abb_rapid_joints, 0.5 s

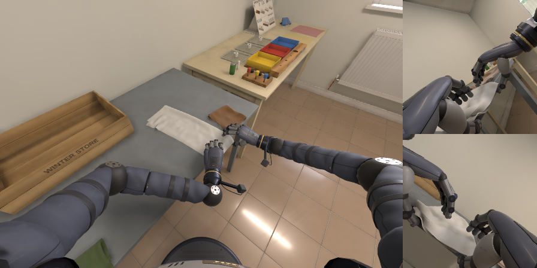R joints 57 42 -98 66 27 43 38, 596 -128 10, 35 65 -67, 32 59 74, 48, tips 15 14 124, 21 77 125, 4 79 125, -13 77 122, -28 79 109. L joints 50 9 -106 91 -35 -86 107, 518 -72 10, 70 -8 -71, -70 8 -71, 47, tips 15 -16 124, 21 -79 126, 4 -78 125, -12 -77 122, -27 -80 109. Torso joints 697. Base. Head 0 50. Camera 127 0 604, 64 0 -77, 0 -100 0
T_ROB_R: MoveAbsJ [56.9,41.9,-97.8,66.1,27.1,42.5,38.1], vmax, fine, tool0;
T_ROB_R: g_MoveTo 48.3;
T_ROB_R: Set_thumb [15.2,14.5,124.5];
T_ROB_R: Set_index [21.1,77.0,125.3];
T_ROB_R: Set_middle [3.6,78.6,125.3];
T_ROB_R: Set_ring [-12.7,76.6,121.7];
T_ROB_R: Set_little [-27.7,79.2,109.1];
T_ROB_L: MoveAbsJ [49.7,9.1,-106.2,90.7,-35.4,-85.8,107.4], vmax, fine, tool0;
T_ROB_L: g_MoveTo 47.1;
T_ROB_L: Set_thumb [15.3,-16.2,124.2];
T_ROB_L: Set_index [21.3,-78.5,125.6];
T_ROB_L: Set_middle [3.8,-78.0,125.3];
T_ROB_L: Set_ring [-12.3,-76.7,121.7];
T_ROB_L: Set_little [-27.3,-80.2,109.5];
Set_torso [696.9];
Set_base [0.0,0.0,0.0];
Set_head [0.1,50.0];

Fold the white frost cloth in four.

T_ROB_R: MoveAbsJ [57.4,43.0,-97.9,67.4,26.9,42.3,38.5], vmax, fine, tool0;
T_ROB_R: g_MoveTo 27.2;
T_ROB_R: Set_thumb [15.3,27.7,124.5];
T_ROB_R: Set_index [21.0,67.2,125.3];
T_ROB_R: Set_middle [3.7,68.7,125.3];
T_ROB_R: Set_ring [-12.6,66.8,121.7];
T_ROB_R: Set_little [-27.6,69.3,109.2];
T_ROB_L: MoveAbsJ [50.6,9.5,-107.1,92.5,-34.7,-87.2,107.4], vmax, fine, tool0;
T_ROB_L: g_MoveTo 28.1;
T_ROB_L: Set_thumb [15.4,-26.5,124.2];
T_ROB_L: Set_index [21.3,-67.6,125.6];
T_ROB_L: Set_middle [3.8,-68.1,125.3];
T_ROB_L: Set_ring [-12.3,-66.8,121.7];
T_ROB_L: Set_little [-27.4,-71.5,109.5];
